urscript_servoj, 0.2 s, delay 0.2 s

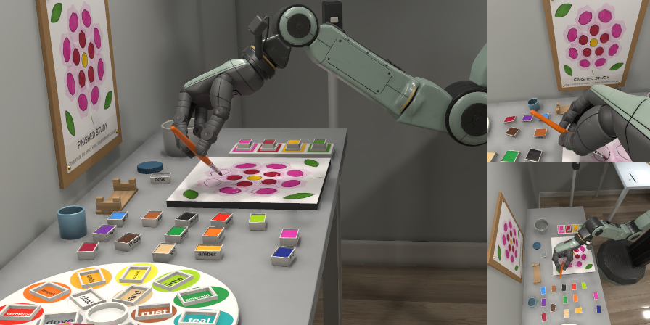R joints -16 28 98 9 -77 46, 734 268 102, 11 61 -78, 97 -24 -5, 6, tips 20 42 149, 31 66 150, 8 68 150, -14 52 68. Torso joints 532. Camera 356 1390 425, 25 -93 -29, -97 -24 -5
servoj([-0.2744, 0.4927, 1.7033, 0.1537, -1.3522, 0.7983])
rq_move(242)
set_thumb([0.020, 0.042, 0.149])
set_index([0.031, 0.066, 0.150])
set_middle([0.008, 0.068, 0.150])
set_ring([-0.014, 0.052, 0.068])
set_torso([0.532])

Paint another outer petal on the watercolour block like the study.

servoj([-0.2758, 0.4920, 1.7004, 0.1530, -1.3487, 0.7991])
rq_move(255)
set_thumb([0.022, 0.059, 0.143])
set_index([0.029, 0.055, 0.146])
set_middle([0.007, 0.062, 0.147])
set_ring([-0.013, 0.052, 0.068])
